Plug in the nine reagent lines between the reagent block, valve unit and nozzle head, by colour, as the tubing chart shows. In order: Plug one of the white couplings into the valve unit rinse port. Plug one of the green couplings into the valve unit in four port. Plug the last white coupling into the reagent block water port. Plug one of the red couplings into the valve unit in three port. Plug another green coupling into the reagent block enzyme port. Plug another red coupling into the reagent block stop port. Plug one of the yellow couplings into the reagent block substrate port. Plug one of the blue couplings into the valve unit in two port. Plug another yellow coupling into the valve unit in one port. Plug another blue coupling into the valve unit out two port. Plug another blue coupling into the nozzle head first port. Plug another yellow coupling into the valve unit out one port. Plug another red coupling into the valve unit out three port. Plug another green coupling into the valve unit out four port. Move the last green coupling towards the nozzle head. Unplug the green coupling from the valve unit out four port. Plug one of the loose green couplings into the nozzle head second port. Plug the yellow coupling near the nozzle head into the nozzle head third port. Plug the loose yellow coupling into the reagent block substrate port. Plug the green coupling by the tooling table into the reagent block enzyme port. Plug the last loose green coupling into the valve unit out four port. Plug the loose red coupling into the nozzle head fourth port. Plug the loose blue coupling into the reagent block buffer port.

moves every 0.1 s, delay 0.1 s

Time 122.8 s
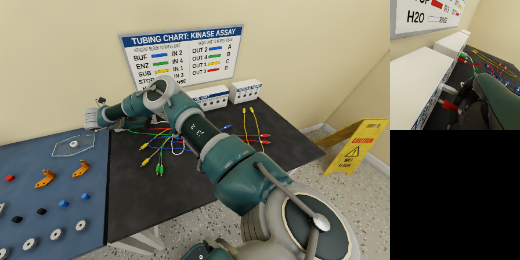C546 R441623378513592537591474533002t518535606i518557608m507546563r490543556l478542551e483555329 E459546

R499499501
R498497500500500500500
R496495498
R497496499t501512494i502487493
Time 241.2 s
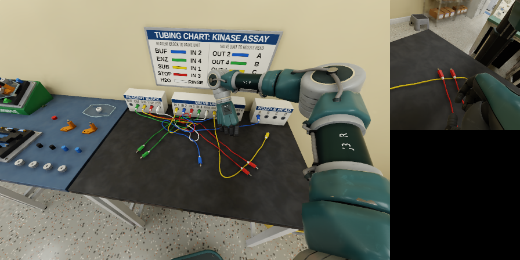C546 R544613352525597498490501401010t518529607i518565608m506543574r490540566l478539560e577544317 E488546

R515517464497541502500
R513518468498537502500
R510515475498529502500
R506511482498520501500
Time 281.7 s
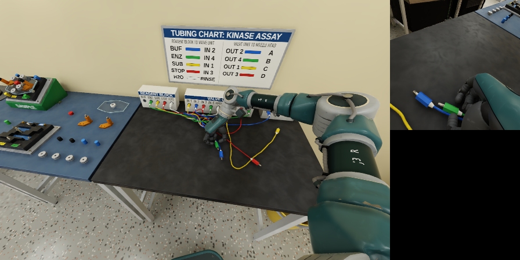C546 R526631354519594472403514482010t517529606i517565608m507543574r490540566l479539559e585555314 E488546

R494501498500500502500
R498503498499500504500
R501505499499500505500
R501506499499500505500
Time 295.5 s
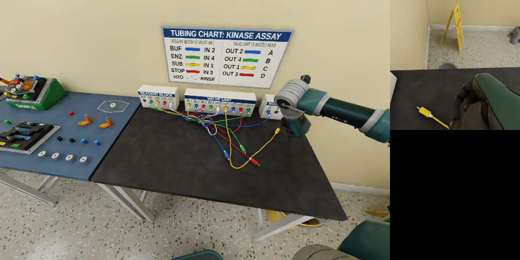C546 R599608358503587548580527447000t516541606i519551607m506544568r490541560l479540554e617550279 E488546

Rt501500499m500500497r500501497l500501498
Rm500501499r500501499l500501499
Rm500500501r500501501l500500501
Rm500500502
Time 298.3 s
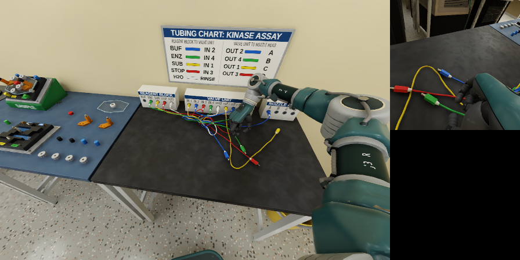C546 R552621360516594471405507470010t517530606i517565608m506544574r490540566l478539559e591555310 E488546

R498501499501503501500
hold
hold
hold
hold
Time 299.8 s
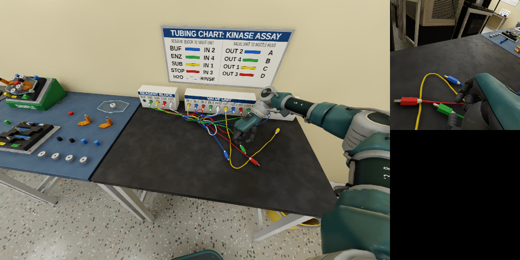C546 R555628349498595468404489474010t517530606i517565608m506544574r490540566l478539559e601561301 E488546

R503508500
R508503501
R510500501
R509499501
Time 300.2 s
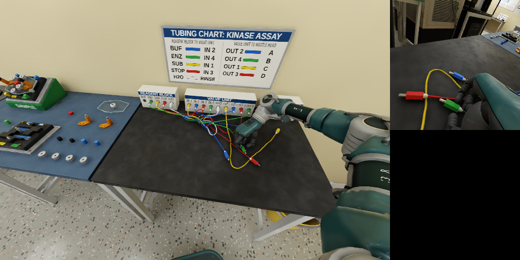C546 R557631348497594467404488474010t517530606i517565608m506544574r490540566l478539559e601562301 E488546

R505500501502500495500
R500502499503500490500
R497504498503500488500
R497505498503500488500
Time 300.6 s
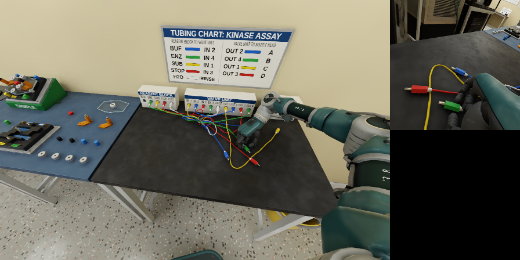C546 R559632349506595470404497474010t517530606i517565608m506544574r490540566l478539559e601560301 E488546

R498503499503500493500
hold
hold
R500501499500500499500t500503500i500497500
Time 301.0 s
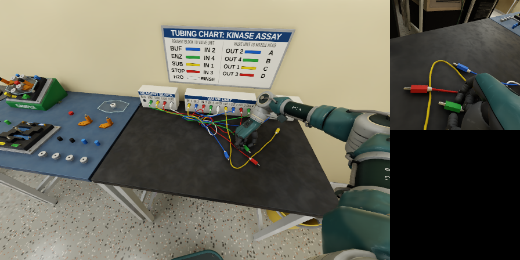C546 R559633349513595473404506473009t517530606i518564608m506544574r490540566l478539559e601559301 E488546

R500502499t500505500i500495500
hold
Ri501495500
Ri501495500
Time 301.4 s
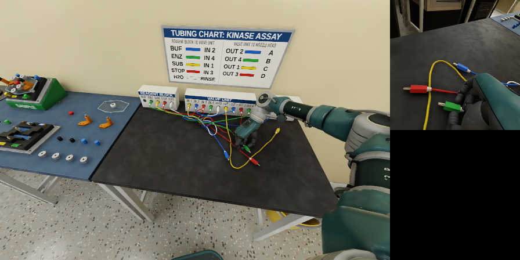C546 R559633349514595472404506473004t518534606i518562608m506544574r490540566l478539559e601559301 E488546

Rt500501498i500496498
Rt501510494i502489494m500500497r500500498l501500498
Rt502518489i503482489r500500497
Rt503519489i504481489m500500497l501501497
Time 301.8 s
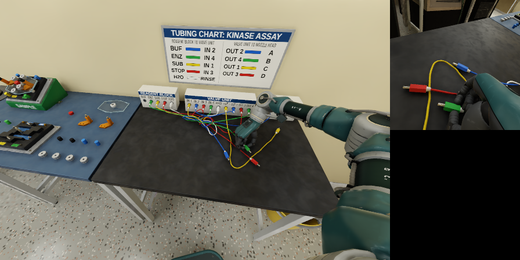C546 R559633349514595472404506473001t518535605i519559607m506544572r490540565l479539558e601559301 E488546

Rm500500497r500500497
Rt503519488i503482489m500500497r500500497l501500498
Rt502520488m500500497r500500497l500500498
Rm500500497r500500497l500500498
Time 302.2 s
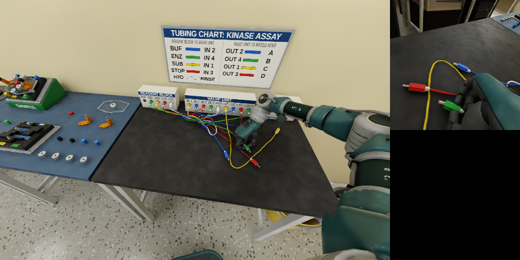C546 R559633349514595472404506473000t518535606i519558606m506544569r491540561l479540555e601559301 E488546

R500501500
R500495500i504481488m500500497r500501497l500501498
R501487500
R504476500500494499500
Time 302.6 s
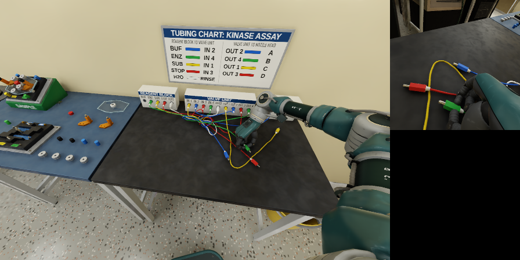C546 R559631349514595472404507473000t518536606i519558607m506544565r491541558l479540553e602558301 E488546

R508468502500486498500t502516490i503484491m500501498r499501499l500501498
R514465506500475497500t501512493i502488494m500501498r499501498e484484515
R521468509499465496500t501514492i502486492
R525471511500460495500t502517490i504484490r500502499
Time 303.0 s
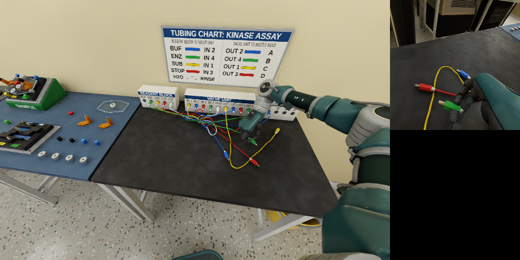C546 R565618352523595478415509449001t518535606i518558607m506545563r490542556l478542551e597552305 E488546

R526476510501459495500t502519489i503482489
R527480509501459495500t503520487i502481487e488486508
R528483509502459495500i504481487e493481503
R529486509503458495500e501482496
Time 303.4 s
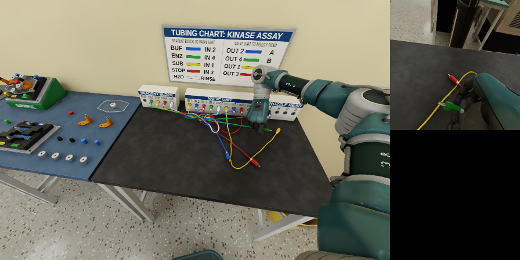C546 R576609357537593499459515410001t516536606i519558607m506545563r490543555l478542550e593546308 E488546

R531490508503458496500e508488492
R533495508503459497500
R534499508504460498500
R534503508505459498500t506522486
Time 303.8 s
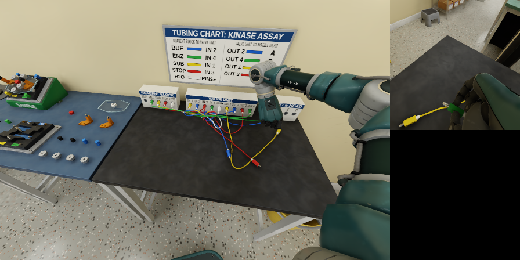C546 R588606363533591526519520404002t515534607i519557607m506545563r490543555l478542550e599542302 E488546

R532507509505459500500t504517489i503487492
R526509511505459501500t504516491i503486492
R523512511505460501500t501497503i499502504m500499512r500497511l501497509
R514508507503474500500t501502503i500500503
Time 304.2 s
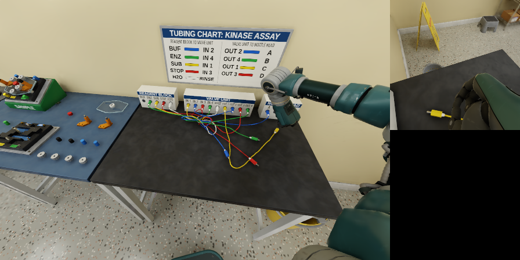C546 R600609369511588545569526432000t517542604i520551605m506545563r490543556l478541551e610545290 E488546

R505503501t502506497i501495498m500500508r500498507l500499506
Rt503516490i503486491m500501498r500501498l500501499
R498500499501500500500t504521485i504481486m500500497r500500497
Rt503515489i503486490m500500497r500500497l501501497
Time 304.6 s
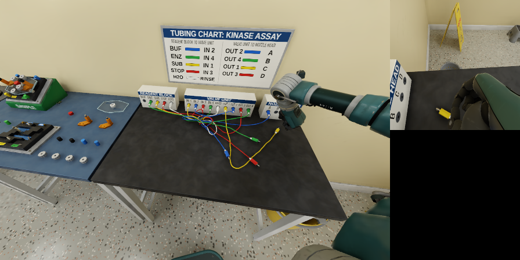C546 R602610370504588548579527444000t517541606i519551607m507544571r490541563l479539557e611546288 E488546

Rt502511492i502490493m500500497r500500497l501501498
Rt501506495i501495496m500500497l501501498
R499499499t501501498i501500499m500500497r500500497l500500498
R496498499500502500500t501500499i501501500r500500498
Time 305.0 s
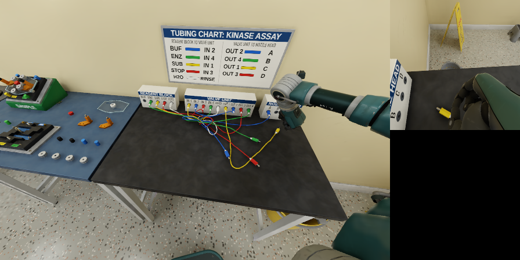C546 R602611370504587548579527444000t517541606i519551607m507544568r490541560l479541554e611546288 E488546

R489496498498510499500t501496500i500505501m500500501r500500501l500499501
R479494498497520499500t500490501i499511501m500500505r500499503l501498503
R468495499495530499500t500488501i498514501m500500507r500500506l500499505
R462497499494536499500i498510500l500500504
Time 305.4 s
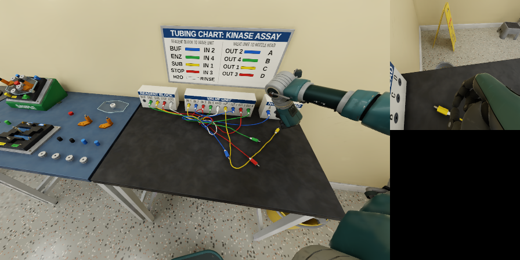C546 R597609370514589544566525429002t517534606i519559608m507544570r491540562l479539556e603544298 E488546

R458501499493540500500t500496500i499504500
R458506498493542501500r500500502l500500502
R458511497494542502500i500499500l500500501
R459516497494541503500
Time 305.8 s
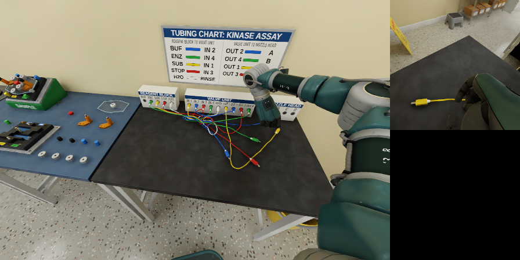C546 R580611369534592520514516402012t517528606i518566608m507544574r490540566l479539559e586547313 E488546

R461520498495539504500t500501500
R466521498496535504500i500499500
R474518498498527504500
R483512498499518503500
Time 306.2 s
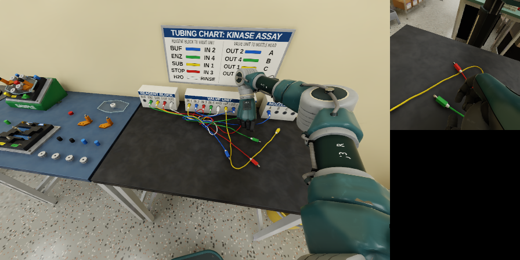C546 R565619367533594494461508408011t517529606i518565608m507544574r490540566l479539560e575556319 E488546

R492506498500509501500
hold
hold
hold
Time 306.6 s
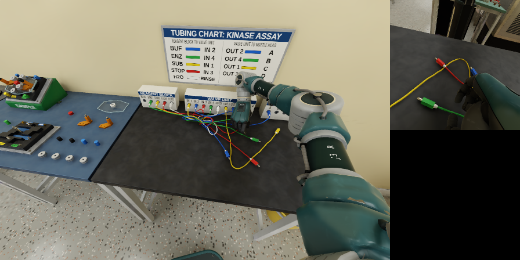C546 R561622367530595490450506414010t517529606i518565608m507544574r490540566l479539560e574558319 E488546

R508502493e506497498
R516507488500499501500
R522512484
R522515484500499500500
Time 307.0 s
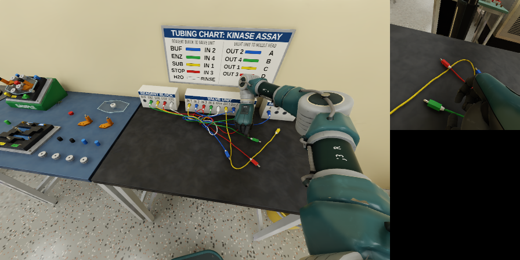C546 R567625363529595490451506413010t517529606i518565608m507544574r490540566l479539560e580558316 E488546

R514516489
R504516495
R500514498
R499510499
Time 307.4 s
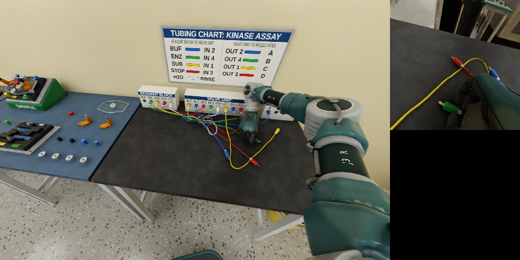C546 R571632361530595490451506413010t517529606i518565608m507544574r490540566l479539560e582560315 E488546

R500504499
hold
Ri499500500
hold
R499501498t500502500i500498500
R499501498501500500500t500505500i500496501
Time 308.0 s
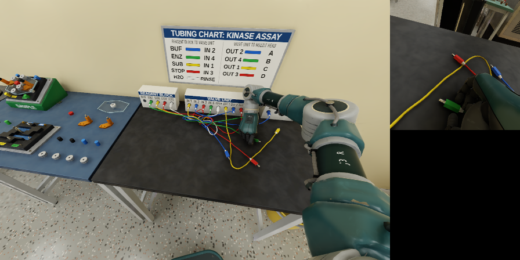C546 R571633361530595490451506413010t517529606i518564607m507544574r490540566l479539560e582561315 E488546

R499502499
Ri500496501
Rt500502500i500496501
Rt501504497i501494498m500500499r500500498l500500499
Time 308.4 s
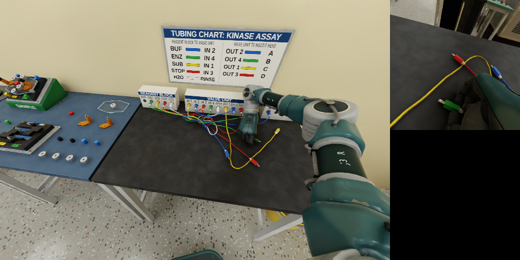C546 R571633361529595491451506413004t517533607i518560607m507544574r490540566l479539560e582561316 E488546

Rt502512492i503488493m500500497r500500497l500500497
Rt503519488i504483489l501500497
Rt502518490i502485491m500500497r500500497
Rt502519490i502483491m500500497r500500497l501501498
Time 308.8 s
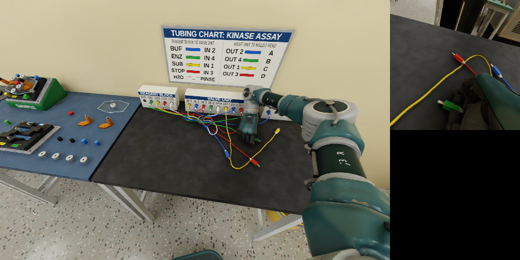C546 R571633361529595491451506413001t518535605i520557605m507544571r491540563l479539557e582561315 E488546

Rt502519489m500500497l501500498
Rm500500497r499500497l500500498
Rm500500497l500500498
R499500498m500500497r500500497l500500498
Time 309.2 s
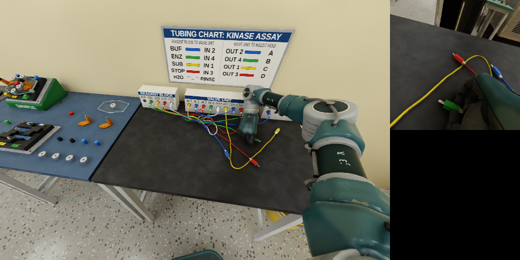C546 R571633361529595491451507413001t518535605i519557606m507544567r490540560l479539554e582561315 E488546

R499494498
R500486498500499500500m500500497r500501498l500501498
R504475498501494499500t502517489i503484490m500501498
R508467498501486498500t502513492i503488493m500501498r500501498
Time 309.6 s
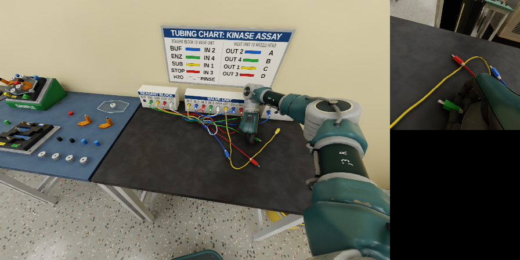C546 R571630361530595491452507412000t518535606i519558607m507544564r490540558l479540552e584558314 E488546

R515467497502475497500t501508496i501492496m500501498r500501498l500501499
R522471497504465496500
R527476496505460496500r499502499l500501499
R529480496505459496500t503510495m500500501
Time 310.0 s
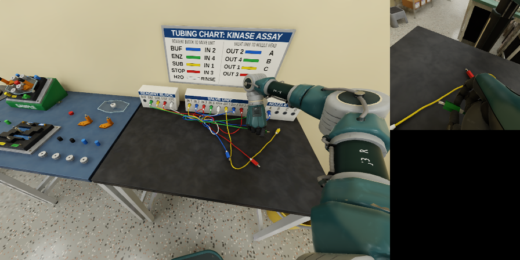C546 R579617361534594509492513401002t516534606i518558607m507545561r490542556l478541551e592549309 E488546

R531485496506459497500t503512494i502490495
R532489496506459498500t504515491i503488493e534491466
R530494496506459500500t502516491i503487493e535495461
R526498497506459501500t502514492i503488493
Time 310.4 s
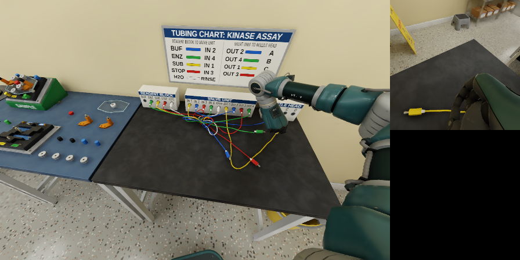C546 R591611361523591535550520416000t518541603i520552604m507545562r490543555l478542550e606545295 E488546

R524502498506461501500t499496503i499502504m499498512r500497511l501497509
R515502498504475501500t499501503i500499503
R504500499502491500500t499502502
R498499500t500501500i500499500
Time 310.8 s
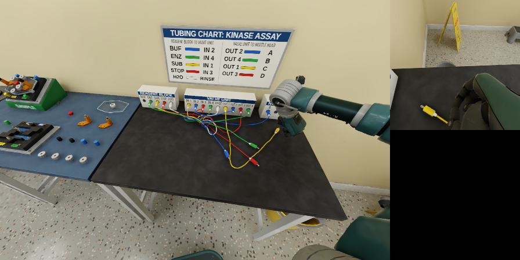C546 R598611362502588547581527447000t517540607i519552608m506543573r490540565l479539558e615549283 E488546

Rt502509495i502491495m500501498r500501498l500501498
R499500498500500500500t501504497i501495497m500500497r500500497l501500497
R500499498t500502499i500497499m500500497r500500497l501500497
Rm500500497r500500497l501500498
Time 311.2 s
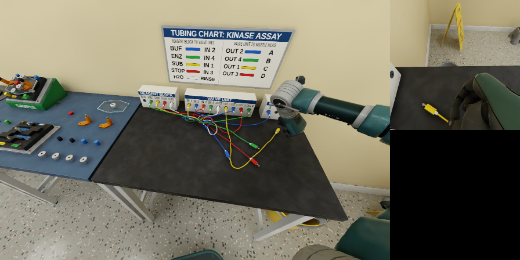C546 R598611362502588547581526448000t517541606i519551608m506543571r490540564l479539557e615549282 E488546

Ri500498499m500500497l500501498
hold
R494497499499506500500t500500499i500501499l500501500
R487495499498514499500t500494500i499507500m500500502r500500502l500500502
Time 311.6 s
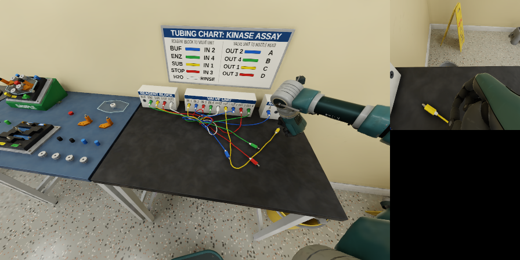C546 R598611362503588547580526447000t517540607i519551608m506543568r490540561l479540555e614548283 E488546

R478494499497523498500t501489501i499512500r500501504
R472494500496531499500t500490500i498512500m500500502
R467496500495537499500i499508500m500500502r500500502l500500502
R465498500495539500500m500500502r500499501
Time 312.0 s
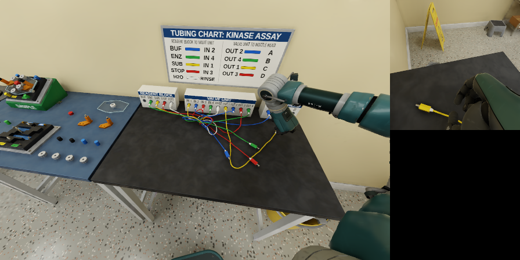C546 R589609361520590538555522420008t517530607i518564608m506543571r490541565l478540557e603545298 E488546

R465503499495540501500m500500502r500499501e464500534
R466507499495540502500i500499500m500500503e465499529
R466510500495540502500l500499501e467505525
R466513500496540503500e473512520
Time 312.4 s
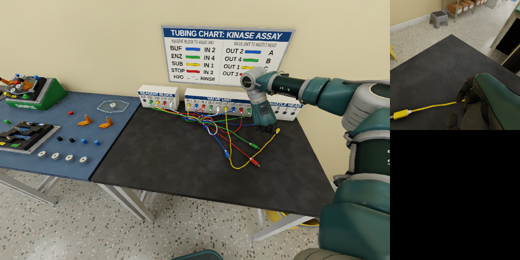C546 R575611361535593514501515401010t517529606i517566608m506543574r490540566l478540558e588546311 E488546

R468517500497538504500
R471519499497535504500
R477518499498529504500l501500500
R483514499499521503500
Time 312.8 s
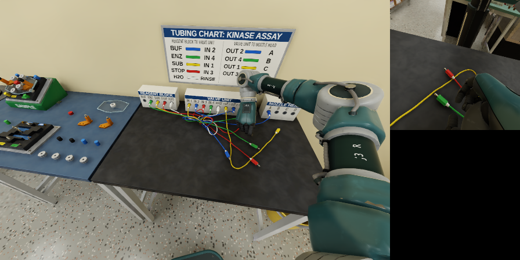C546 R562618360532594490449508414010t517529606i517565608m506543574r490540566l478539559e582552315 E488546

R491508499500512502500
R496503498
hold
hold
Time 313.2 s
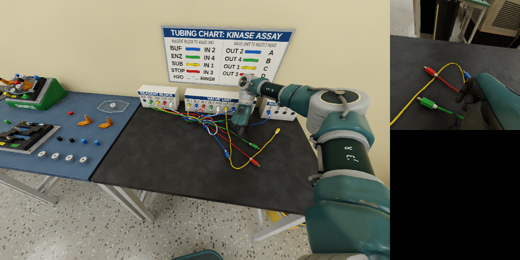C546 R559622360528595484436506423010t517529606i517565608m506543574r490540566l479539559e582554315 E488546

R507502493501500500500
R515507486501501500500
R521512481
R520515481501501500500
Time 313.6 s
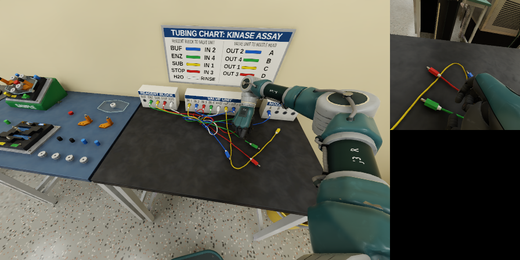C546 R563624356528595485436507424010t517529606i517565608m506543574r490540566l479539559e589555311 E488546

R513516487
R504516494
R499514498
R499510499
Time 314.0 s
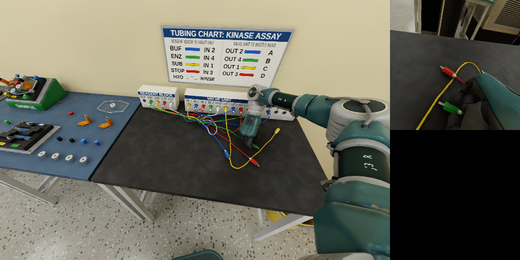C546 R567631352528595485435507424010t517529606i517565608m506543574r490540566l479539559e591557310 E488546

R500505499
hold
R500501499500500500500
hold
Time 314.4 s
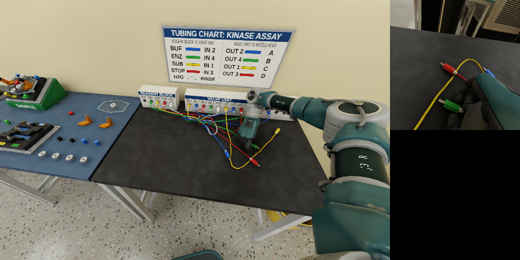C546 R568633353527595485435507424010t517529606i518565607m506543574r490540566l479539559e591558310 E488546

Rt500503500i500498501
Rt500505500i500496500
R500502499
Ri500496500
Ri500496501
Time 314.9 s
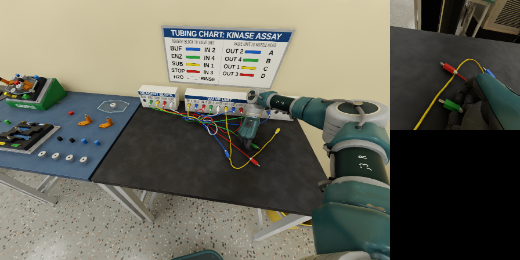C546 R568633353527595485435507424004t517533606i518561607m506543574r490540566l479539559e591558310 E488546

Rt501497500i500501501
Rt501505496i501495497m500500498r500501499l500500499
Rt502514492i503488493m500500497r500500497l500500497
Rt502519489i503483490m500500497
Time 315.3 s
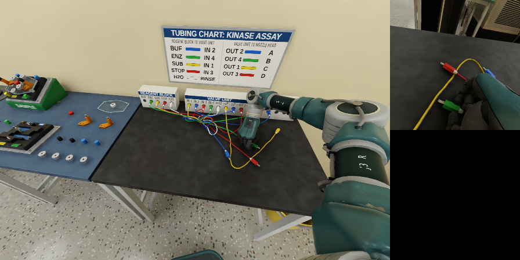C546 R568633353527595485435507424002t518534605i519559606m506543573r490540565l479539559e591558310 E488546

Rt502517491i502485492m500500497r500500497l501501497
Rt502515493i500487494m500500497r500500497
Rm500500497r500500497l501501498
Rt503517491i502485492m500500497r500500497l500500498
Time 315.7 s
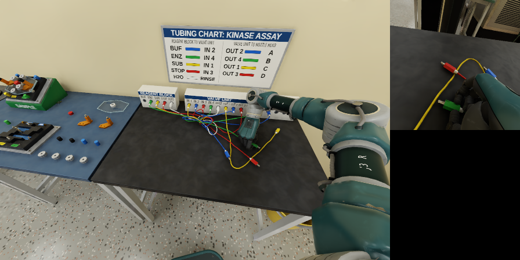C546 R568633353527595485435507424000t518535605i520558606m506543569r490540561l479540555e591558310 E488546

Rt503518489i502483490m500500497r500500497l500500498
Ri502483490m500500497l500500498
Rm500500497r500501498l500501498
Rm500501498
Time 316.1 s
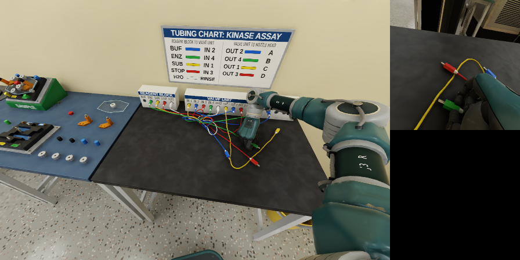C546 R568633353527595485435507424000t518535605i519558606m506543565r490540558l479540553e591558310 E488546

hold
Rm500501499r500501499l500501499
R499500499
R499493499
R500484499500499500500m500501499r499501499
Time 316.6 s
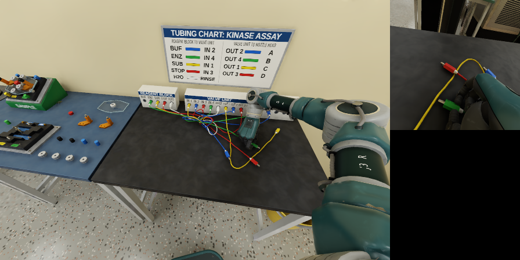C546 R568632353528595485435507424000t518536605i519558606m506544563r490541557l478542551e591558310 E488546

R504473499501492499500t502517490i503485491
R510466500501484498500t501512493i502489494m500501499
R517466502502472496500t501508496i501492496m500500499r500501499l500500499e499478499
R524470503503462495500t501507497i501493497e502480497
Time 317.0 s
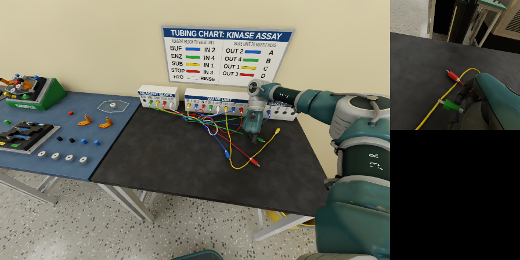C546 R572620354532595494455510411002t517535606i519558606m506546562r490542556l478542551e592551309 E488546

R528474503504458495500t502510495i502491496e508482492
R530479503505457496500t502509495i501492496r500501500
R532484502505457496500t503512494i502490495m500500501l500500501
R534489502505457497500t503514493i502489493
